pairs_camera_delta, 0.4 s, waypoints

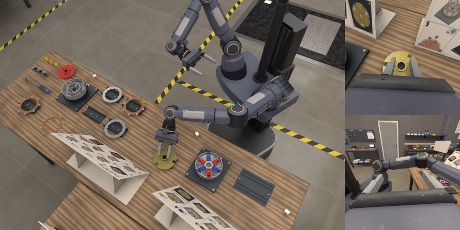R 176 -241 1393, 77 54 -33, -63 62 -46, 110. L -44 200 1387, -18 96 22, -95 -23 22, 38. Base. Camera 1329, -7 -54 -84

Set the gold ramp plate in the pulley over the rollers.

R: position x=+0 y=+0 z=+0 rotation rx=+0.0 ry=-0.1 rz=+0.1 | L: position x=+5 y=+15 z=+25 grip=+10
